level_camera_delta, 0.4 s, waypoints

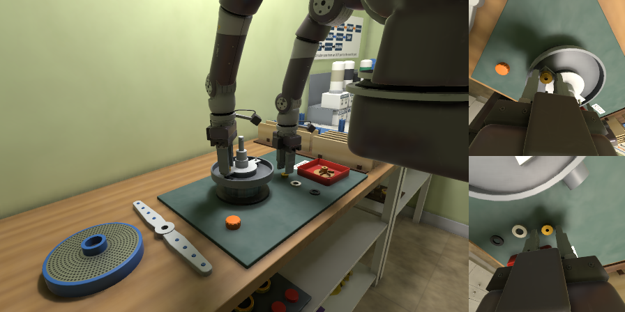R 163 355 801, 0 100 0, -45 0 89, 36. L -32 285 672, 2 100 2, 25 -2 97, 33. Base. Camera 1266, -1 36 93, 100 3 0

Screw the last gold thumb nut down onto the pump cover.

L500500499497392498500 B500500500
